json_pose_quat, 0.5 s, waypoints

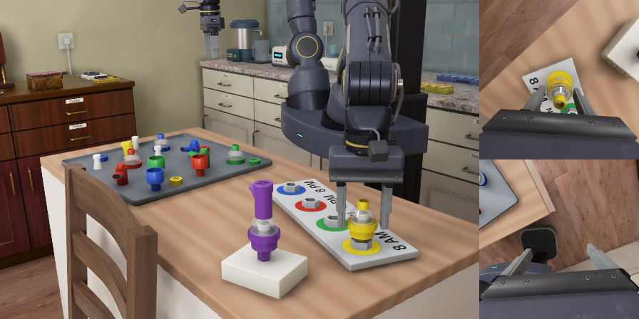R 351 -293 237, 0 0 -100, 0 -100 0, 110. L 322 719 63, 0 0 -100, 93 -38 0, 57. Base. Camera 707 1430 421, -24 -92 -30, -97 26 -3
{"right": {"position": [0.351, -0.293, 0.237], "rotation": [0.001, 1.000, -0.001, 0.000], "gripper": 0.110}, "left": {"position": [0.322, 0.719, 0.063], "rotation": [0.002, 0.830, 0.558, -0.001], "gripper": 0.057}, "base": [0.000, 0.000, 0.000]}

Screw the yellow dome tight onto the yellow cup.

{"right": {"position": [0.351, -0.293, 0.236], "rotation": [0.000, 1.000, -0.001, 0.000]}, "left": {"position": [0.323, 0.719, 0.063], "rotation": [0.003, 0.830, 0.558, -0.002], "gripper": 0.054}}
